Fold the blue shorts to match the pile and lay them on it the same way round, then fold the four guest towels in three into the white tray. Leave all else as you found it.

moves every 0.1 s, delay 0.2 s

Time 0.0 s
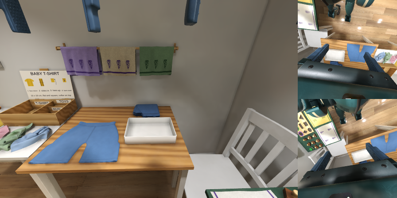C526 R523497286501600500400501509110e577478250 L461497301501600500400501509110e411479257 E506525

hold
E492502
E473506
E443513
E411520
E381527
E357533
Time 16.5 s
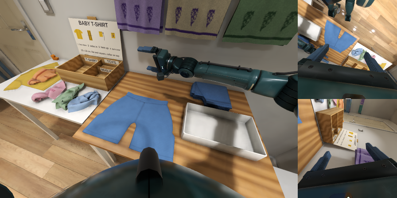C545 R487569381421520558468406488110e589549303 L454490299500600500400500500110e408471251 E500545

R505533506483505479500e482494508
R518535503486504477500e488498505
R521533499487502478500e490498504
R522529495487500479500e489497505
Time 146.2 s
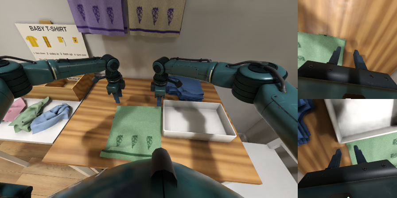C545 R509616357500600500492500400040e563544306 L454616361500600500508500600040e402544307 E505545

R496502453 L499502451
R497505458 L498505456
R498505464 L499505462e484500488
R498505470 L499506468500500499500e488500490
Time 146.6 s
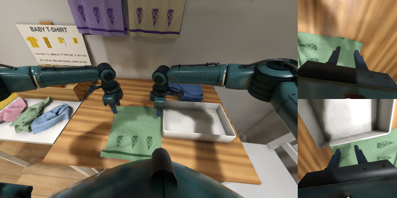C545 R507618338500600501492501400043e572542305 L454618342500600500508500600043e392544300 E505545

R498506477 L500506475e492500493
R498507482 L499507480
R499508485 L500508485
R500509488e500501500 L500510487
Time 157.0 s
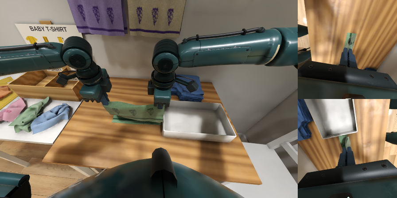C545 R506581324501598518492518402003e579517299 L453581329502598519508481598002e382528290 E505545

R502457503508500499500 L502457503508500499500e501484495
R504456503508500499500 L504457503508500499500
R507457502508500499500 L507457503509500499500
R509459502509500500500 L509459502509500500500
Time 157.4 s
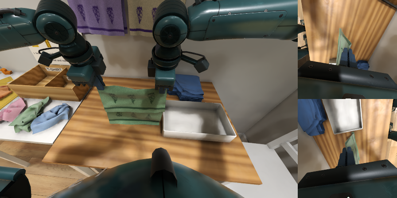C545 R507563326503595530492530405003e580507294 L454563330503595530508470595002e382521288 E505545

R510464502509500499500 L510464501508500500500
R511471502508500499500 L511472501508500499500
R513479501508500499500 L512479502508500499500
R519487500e517494487 L518487500506500499500
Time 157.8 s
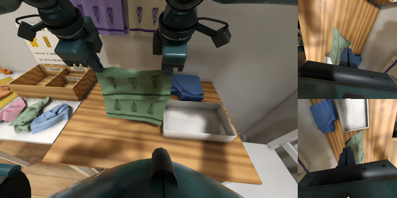C545 R511546326503591541493542409003e583501289 L458546331503591541508459591002e386515289 E505545

R526493498503500500500 L526492498
R535496496 L536496496502500500500e528483516
R542497495501500500500 L542497496e535481517
R548496494501501499500 L548497494502500500500e542480518
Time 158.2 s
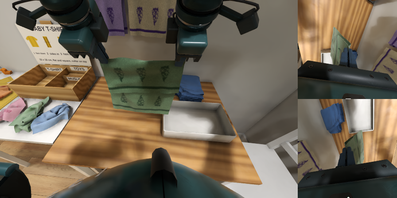C545 R520542326503588548493548412003e593501283 L466541330504588547507453588002e393510293 E505545

R550497493501501499500 L549497494
R547498494501500499500 L546498494
R543500495501500500500 L543499494501500499500
R538500495 L539500495
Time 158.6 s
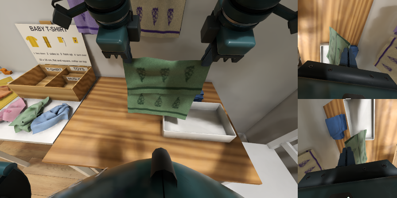C545 R540540323504587549493549413003e609507272 L486540328504587549507451587002e412502301 E505545

R536501494 L536500495
R535502494499500499500e519514474 L534501495499501500500e533493503
R535502495498500500500e518514474 L535502494e534493502
R533502495e516515476 L533503494e533496502
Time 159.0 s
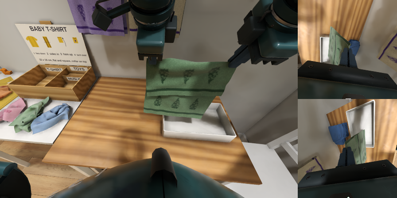C545 R556540321504587550493550414003e619514261 L502540326504587549507450587002e427499303 E505545

R531504495e514516477 L531504495499500500500e531498501
R528505495499500499500 L527505496
R524505495 L524504496
R518505496499500500500 L518505497500500499500
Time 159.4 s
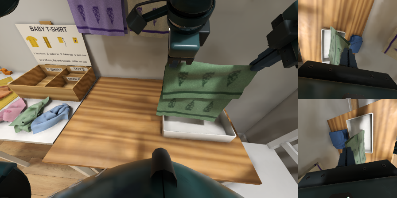C545 R569542319504588548493548413003e625520251 L516542324504588548508452587002e440498304 E505545

R512505497 L512506498499500499500
R507507498498501500500 L507507498498500500500
R504509499 L504509498498500500500
R503512499498500500500 L503512498498500500500
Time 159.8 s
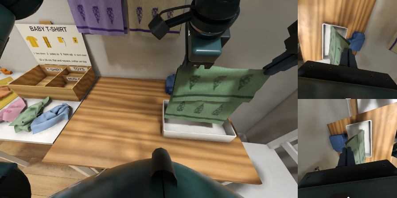C545 R576544318504588547493547412003e627524247 L523544322504588547507453588002e446499304 E505545

R502515498497499500500 L502514498498500500500
R502518498497500500500 L502517498497500500500
R501519499498500501500 L501519499497500500500
R501520499498500501500 L501521499498500501500
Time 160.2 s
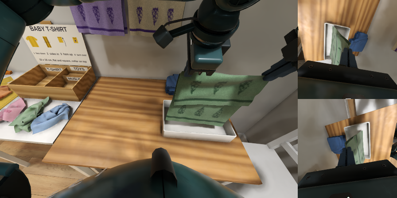C545 R578549317504590543493543410003e628526246 L524549321504590544507456589002e447502306 E505545

R501520499498500500500 L501520499498500501500
R500513499 L501513499
hold
hold
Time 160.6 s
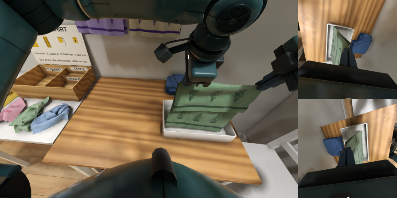C545 R578558317503591541492541409003e629529245 L525557321503591541507459591002e448506308 E505545

hold
hold
R500500500
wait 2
E498500
E481497
E454494
E426490
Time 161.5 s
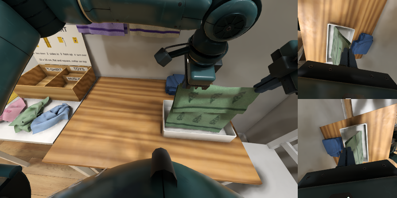C545 R577558317503591541493541409003e629529246 L524558321503591541507459591002e448506308 E505545

E415489
E427491
hold
hold
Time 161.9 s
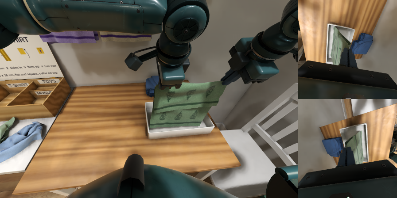C543 R550559336492591540519541411003e619530282 L497559325491591540481459589002e427507291 E489543

hold
hold
hold
hold
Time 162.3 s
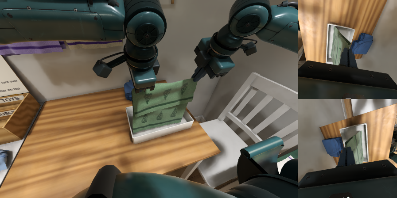C542 R537559341487591539528541413003e612530295 L487559324487591539471459587002e421507282 E482542

hold
R500485501 L499484501e500490495
R499469502501500500500 L498469502501500500500
R498464502 L498463501502500500500
R497468501502500501500 L498468501502500501500
R498476501e496489501 L498476501502500501500
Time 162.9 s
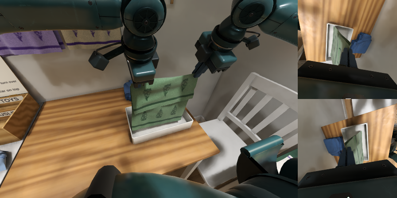C542 R537551342487591540528542414003e610527297 L486551325487591539471459586002e421502280 E482542

R497483500 L497484500
R490490497 L490492497
R481496494499500499500 L481498494499500500500
R470498490 L469502489498500499500e470501490
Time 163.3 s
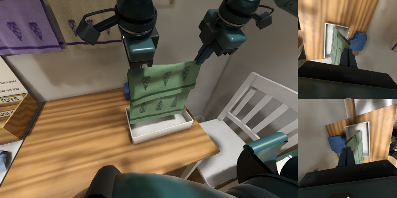C542 R536541342486590541528543414003e608522298 L485542325486590541472457586002e420499278 E482542

R460498486498500499500 L460502486497500499500e461503485
R451498482498500500500 L452502482497500499500e455506480
R448499481497500500500 L449502481497500500500e453509476
R449500482 L449503481497500500500e455510474
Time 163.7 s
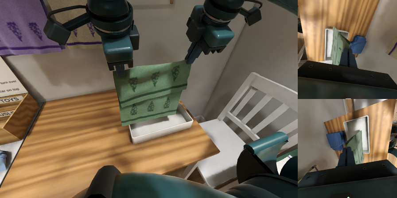C542 R522541337488591539529541413003e597514306 L471542320488591539472459587002e405501272 E482542

R453500482498500499500 L453503482
R457501482497500499500 L457503483497499500500
R459501482 L460504482497499500500
R460502482497499500500e461485506 L461505481497500499500
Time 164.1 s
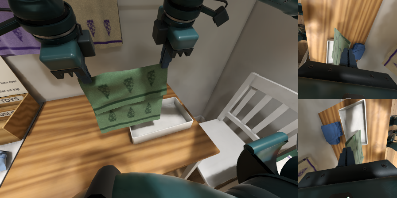C542 R502541329489593536529537412003e579505313 L451543312488592536471462588002e388506261 E482542

R460503480497499500500 L461505480497500499500
R460504479497500499500 L460506480497500499500
R461505479498500499500 L462508480497500500500
R466507481497500500500 L467509480497500500500e481514467
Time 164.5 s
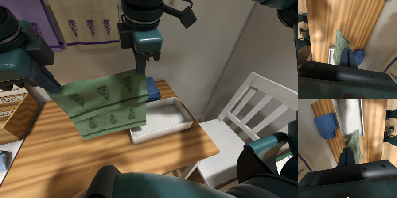C542 R485542321490594532529533410003e561500316 L434545304490594532471466589002e375513248 E482542

R472507482497500500500 L472509481497500499500e485512469
R479507484497500500500 L479509484497500499500
R484509487497500499500 L484512487497499499500
R490513490 L491516490497499500500
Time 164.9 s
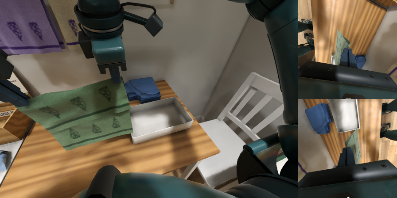C542 R471544313491596528529530409003e548498316 L421549296491595529470470591002e368519235 E482542

R495518491498500500500e493502501 L495519491497500500500
R497524491 L498524491
R498528492498499500500 L498527492499500499500
R499528494498500499500 L499528494498500499500
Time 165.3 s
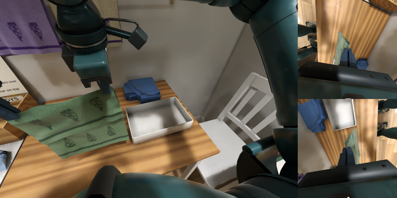C542 R468551308492596525530527408003e544499316 L417556292492596525470474592002e366524230 E482542

R500526496 L499526497
R498522503500500500500 L498521503
R496518511501499501500 L496516510501500500500
R494516519502500501500 L494515518502500501500
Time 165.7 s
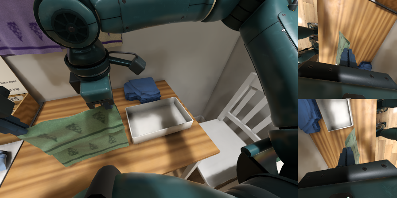C542 R467562306492597523530525408003e541504319 L417567290492597523470476592002e365528228 E482542

R493516524502500501500 L493516524503500501500
R491520527502500500500e496510504 L492520528503500501500
R491525529503500501500 L491525530e501505511
R490530532503500501500 L490530532502500500500
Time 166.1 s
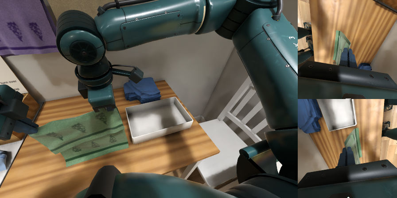C542 R464569314491596526530527409003e540509321 L414574298491596526470473591002e365531232 E482542

R489533534502500501500 L489533535503500501500
R488537536502500501500 L488536537503500501500
R488537536503500501500 L488537537503500501500
R489537535503500501500 L489537535503500501500
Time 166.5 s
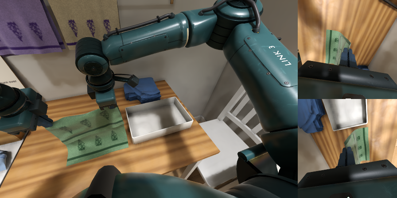C542 R460582328491595529530530409003e537517324 L409587312490595529470470591002e366535239 E482542

R489536534503500501500e487521503 L490535533503500501500
R490535533503500501500 L490534532503500500500
R490534532 L490534532503500500500
R490535531502500501500 L490535532503500501500e511513521
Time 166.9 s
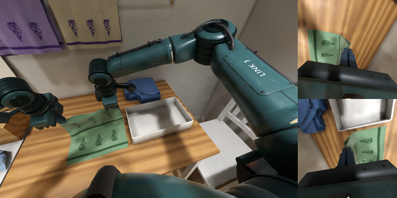C542 R455598343490594532529534411003e532527326 L405602326489594532471466589002e369542247 E482542

R489535531503500501500 L490535532503500501500
R490534529503500502500 L491533530503500501500
R491531526503500502500 L492530525503500501500
R492527523 L494524520
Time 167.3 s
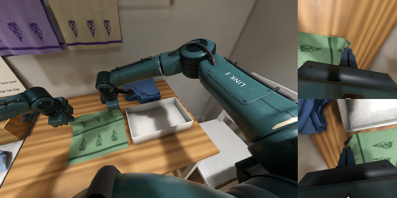C542 R451611354489593535529537412003e527536326 L401616338488593535471463588002e373547254 E482542

R493522519502500501500 L496517514503500500500
R495517514502500501500 L498510507
R496514511502500501500 L499506503502500500500
R497511508502500501500 L499504501502500501500
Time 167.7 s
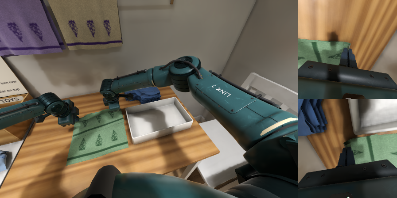C542 R448624365487592538528540413003e521547324 L398627346488592538471460587002e377553259 E482542

R498508505
R499504503 L500501500
hold
hold
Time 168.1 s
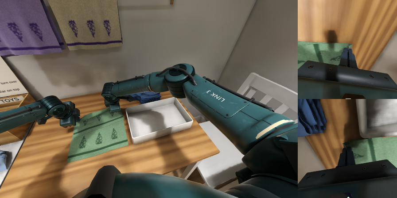C542 R447628368487591540528542414003e520550323 L398629347487591540472458586002e377554259 E482542

hold
hold
R500499502500500500513 L499500502500500500513
R499499504500500500528 L499499504500500500528
R498498504 L499497504
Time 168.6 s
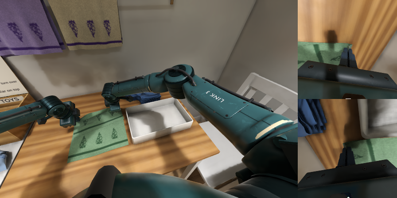C542 R447628369487591540528542414008e519550323 L398629347487591540472458586008e377554259 E482542

R499495502500500499518 L500494502500500500518
R501485497497500499500 L500486498497500499500
R502476493494500498505e503485503 L502477494494500498505
R503470491492500498500e505479503 L503470490492500498500e497483499
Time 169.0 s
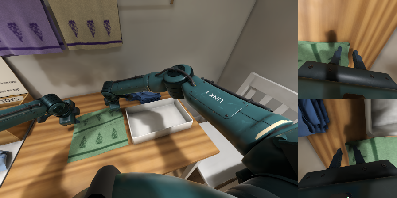C542 R446625369487591538529540413035e519549323 L398626348487591539471459587035e377553260 E482542

R504471487492500497500 L504471487492500497500e496481497
R506478483492500497500 L504477484492500497500
R507486479493500497500 L506485480492500498500
R509490474493500498500 L508489477493500498500
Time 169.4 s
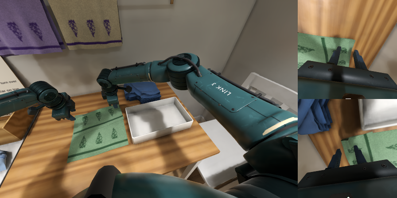C542 R448613364491596528530530409040e521541324 L399614343491595528470470591040e376546259 E482542

R510492469493500498500 L509491473493500498500
R513493462493500498500 L509493467493500498500
R514495457493500497500e515488503 L510495463493500498500
R516497453493500497500 L512496460493500498500e490494483
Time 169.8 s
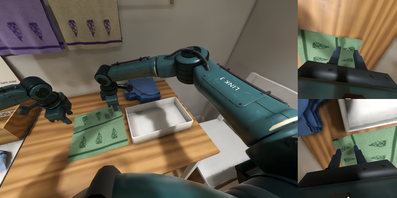C542 R452610351494598519531520407040e527538326 L403610331494598519469480593040e373543254 E482542

R516498454493500498500 L512497461493500498500
R512499469 L508499474
R505500489498500499500 L503501490498500499500
R500501499
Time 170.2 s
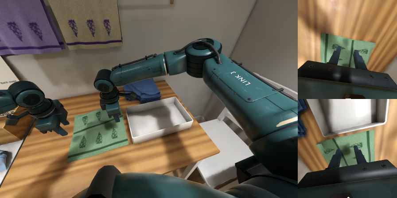C542 R459608334496599511531511406040e533534327 L407608317496599511469489594040e369542248 E482542

hold
hold
hold
E508500
E531503
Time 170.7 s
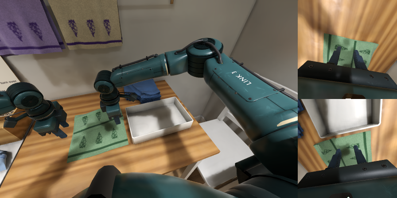C542 R459609333497599510531510406040e533534327 L407609316497599510469490595040e369542248 E482542

E563506
E589510
E596510
E581509
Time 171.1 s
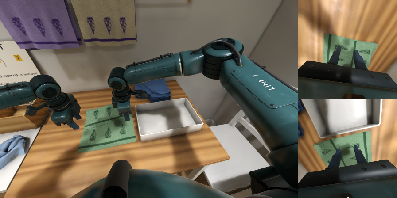C544 R480608339499599510512510401040e551533318 L426608332499599510488490599040e376541273 E494543

E551505
hold
hold
hold
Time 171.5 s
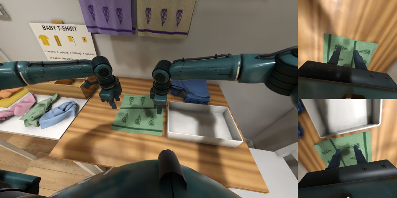C545 R511608339502599510485510402040e574533300 L457608348502599510516490598040e392541304 E509545

hold
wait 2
R499511486498500501500 L498510486498500500500
R499521472496500501497 L496521473496500501497
R499526467495500501500 L495526467495500501500
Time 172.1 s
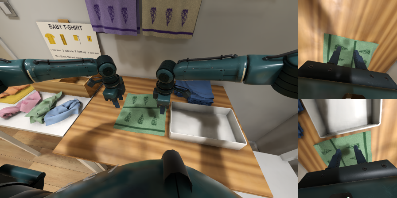C545 R512608339502599510484510402040e575533299 L459608348502599510517490598040e392541305 E510545

R499523472495500501500 L496523472495500501497
R498522478495500501500 L497522478495500501500
R499520483496500500500 L498520484496500501500
R499517490497500500500e496507501 L499518490497500500500
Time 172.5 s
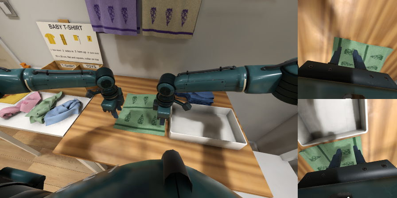C545 R511618326500600503483503401037e577539299 L457618335500600503517497599036e390546303 E510545

R499515495 L499516495
R499514498 L499515498
R500513498 L500514498
R500511498 L500512498e503502502
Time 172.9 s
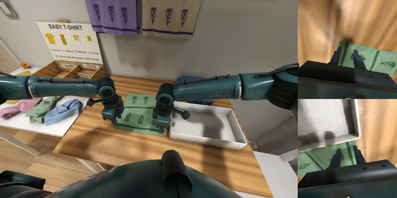C545 R511625322500600500483500401037e576542299 L456625332500600500517500599036e390549302 E510545

R500509499 L500510499
R500506500 L500506500
hold
R500502500500500500497
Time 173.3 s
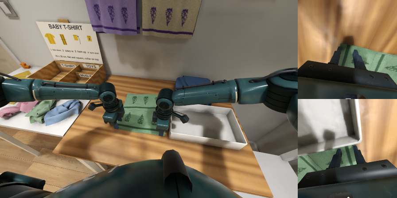C545 R511629322500600500483500401037e576544299 L456630331500600500517500599036e391549303 E510545

hold
hold
hold
hold
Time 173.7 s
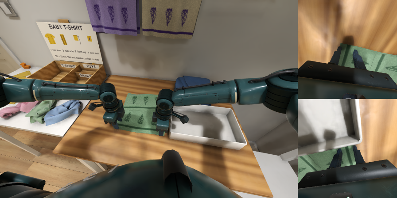C545 R511629322500600500483500401034e576544299 L456630331500600500517500599036e391549303 E510545

R500502499500500500496 L500503500500500500493
hold
hold
R500502500499500500500
R500502500499500500494 L499503500500500500495
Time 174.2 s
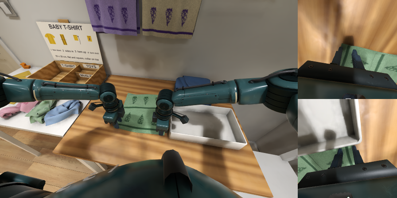C545 R511629322500600501483501401030e576544299 L456630331500600500517500599030e391549303 E510545

hold
hold
hold
R500502499500500500495 L499503500500500500494
hold
